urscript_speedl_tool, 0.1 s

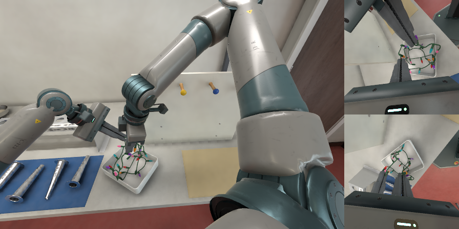R -161 412 317, -32 95 7, 30 17 -94, 3. L -203 424 381, 50 83 23, -29 41 -87, 3. Camera 594, 0 62 79, 100 0 0

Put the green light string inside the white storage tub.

speedl(in_tool([0.030, 0.025, 0.073, -0.06, -0.02, -0.68]), a=5) # right
rq_move(255) # right
speedl(in_tool([-0.040, 0.064, 0.069, 0.03, 0.00, 0.44]), a=5) # left
rq_move(255) # left
